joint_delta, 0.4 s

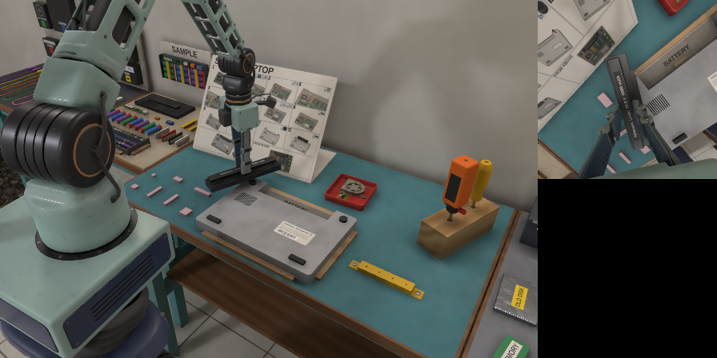R joints -10 47 -6 100 9 34 29, 538 48 91, 1 1 -100, -50 -86 -1, 23. Torso joints 444. Base. Camera -277 -503 709, 72 41 -56, 49 -87 -2

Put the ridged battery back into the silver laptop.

R512499458505544504589477 B500500500
